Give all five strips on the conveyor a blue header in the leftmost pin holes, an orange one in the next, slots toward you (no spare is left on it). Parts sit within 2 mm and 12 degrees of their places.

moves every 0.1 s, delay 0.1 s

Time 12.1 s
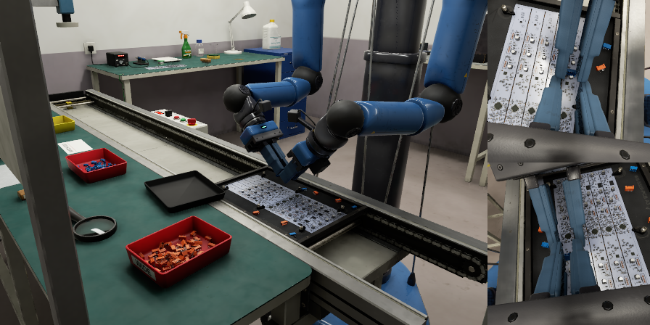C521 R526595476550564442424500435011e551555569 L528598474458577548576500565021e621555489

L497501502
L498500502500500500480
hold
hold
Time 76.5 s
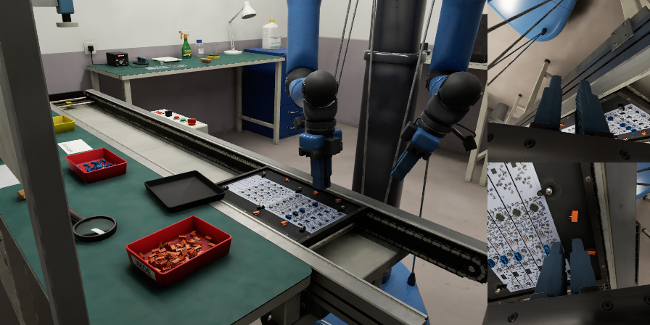C521 R546600464510599489590496544011e544555550 L592593467466591524459509409020e641549527

R488498507498547485500 L494500500504493498500
R488497507499546484500 L487501501508485496500
R489497506500544483500 L478502501513475493500
R489498506501542482500 L470502501517467491500
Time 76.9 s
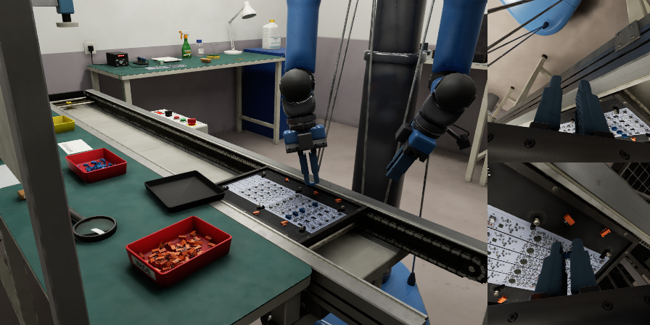C521 R542599467520595477596476485011e544556557 L588594467466590527475519405020e642549524

R490498506503540481500 L466502502519463489500
R490498506504538480500 L465502502520461488500
R489498506504538479500 L464502502521459487500
R489497506505539478500 L463503502522458486500
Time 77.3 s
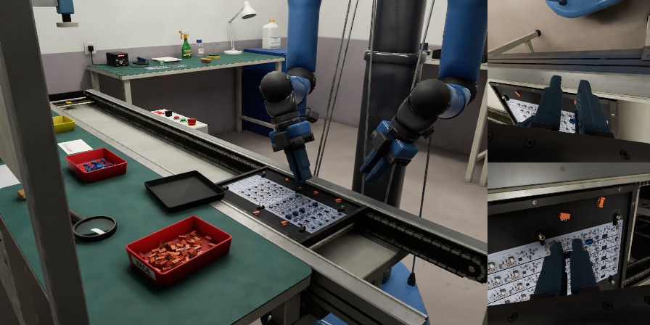C521 R537598470530589466560454434011e545556564 L573595468464587533532545417020e642552513

R489497507507539476500 L461503502523458485500
R489498507509539473500 L459502502525457484500
R488498506510538471500 L459502502525457482500
R488497507511537470500 L459503501525457481500
